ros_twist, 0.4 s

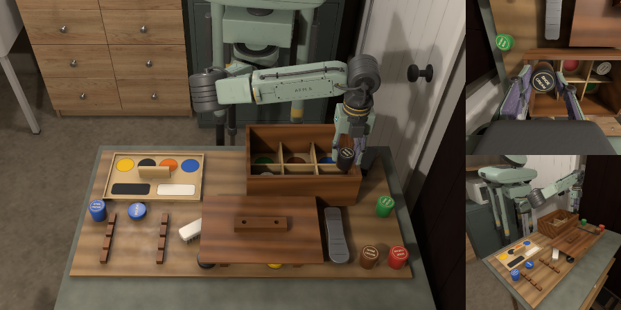R 561 272 186, 1 0 -100, 15 -99 0, 42. Base. Camera 1466 131 1097, -68 -11 -72, -15 99 -1

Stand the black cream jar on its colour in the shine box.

twist: {linear: {x: -0.042, y: -0.030, z: -0.134}, angular: {x: 0.00, y: 0.00, z: 0.00}}
gripper: {position: 0.033}
cmd_vel: {linear: {x: 0.000, y: 0.000}, angular: {z: 0.000}}
